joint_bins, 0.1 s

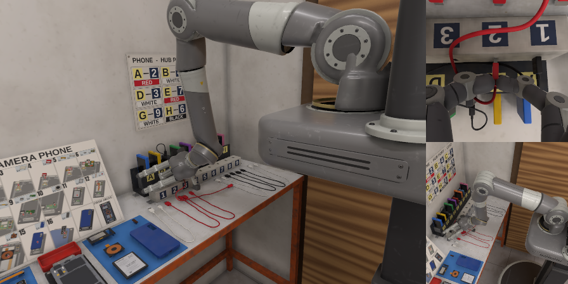R joints -9 69 -14 111 12 -65 -52, 713 -33 856, 83 1 -56, 4 100 7, 1, tips 0 -15 158, 30 126 155, 0 9 160, -30 126 156. Torso joints 903. Base. Camera -108 535 1267, 68 -68 -27, -72 -70 -4

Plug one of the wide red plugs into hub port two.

128 128 128 128 128 128 128 0 128 128 128 128 128 128 128 128 128 128 128 128 128 128 128 128
